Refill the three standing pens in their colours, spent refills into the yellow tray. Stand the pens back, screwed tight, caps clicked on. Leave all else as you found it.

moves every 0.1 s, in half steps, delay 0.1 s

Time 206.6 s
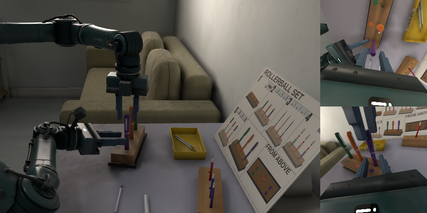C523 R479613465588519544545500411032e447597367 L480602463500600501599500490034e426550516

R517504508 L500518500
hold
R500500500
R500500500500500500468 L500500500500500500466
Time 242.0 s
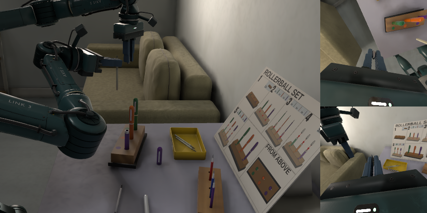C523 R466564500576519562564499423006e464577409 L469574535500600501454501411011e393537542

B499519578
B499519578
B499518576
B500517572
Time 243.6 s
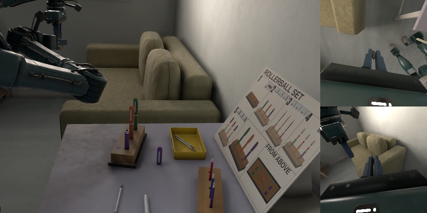C523 R411564554539519590592500460006e453577468 L398574586499600501499501400011e331537558

R566520461498522521500
R575524454496526525500
R582524449497530527500
R582524449499530528500
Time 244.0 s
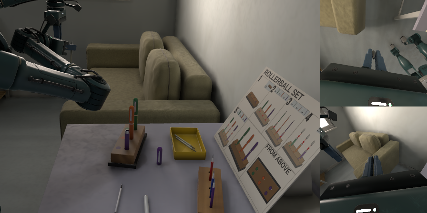C523 R426568546550528582583514445006e457581460 L398574586499600501499501400011e331537558

R582526449499530528500
R581526448497530527500
R579524449497530527500
R579524449496530528500
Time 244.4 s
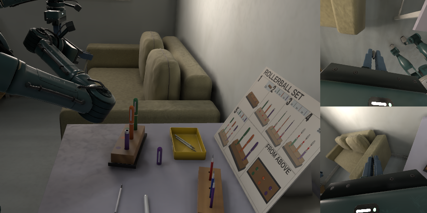C523 R443574535559541570565528429006e461585450 L398574586499600501499501400011e331537558

R579526449496530528500
R579526449497530527500
R576526448497530527500
R576526448497530527500
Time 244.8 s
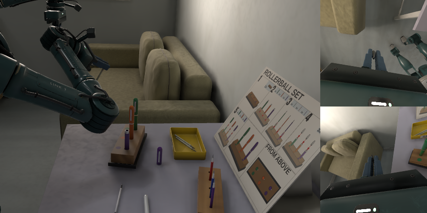C523 R460579524562555556541537417006e465587440 L398574586499600501499501400011e331537558

R576526448497530527500e506510458
R576526448497530527500
R575528450497528527500
R574528452497528527500
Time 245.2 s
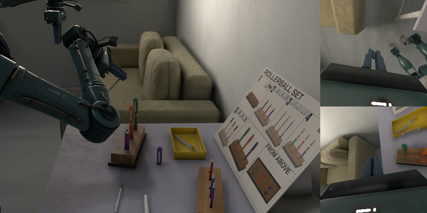C523 R476584514560568541515541410006e466588431 L398574586499600501499501400011e331537558

R574528452497530527500
R573530451497530527500
R573532451497530527500
R571532455497528527500
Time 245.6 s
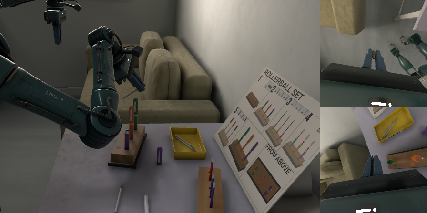C523 R492591504552581528487540409006e468587424 L398574586499600501499501400011e331537558

R571532455497528527500
R571532455497530527500
R569534456497530527500e502496503
R571534458497530527500
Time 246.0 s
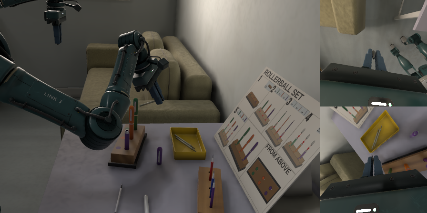C523 R507598494539591516461533414006e469586422 L398574586499600501499501400011e331537558

R571534458497528527500
R571534458497528527500
R565536460497530527500
R558542464497530527500
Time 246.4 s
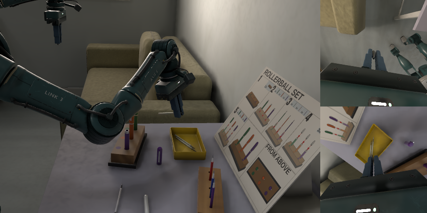C523 R523605486522597508438520424006e470582426 L398574586499600501499501400011e331537558

R544552472496528525500
R529560479496528525500
R513556488497522520500
R504544495500516513500
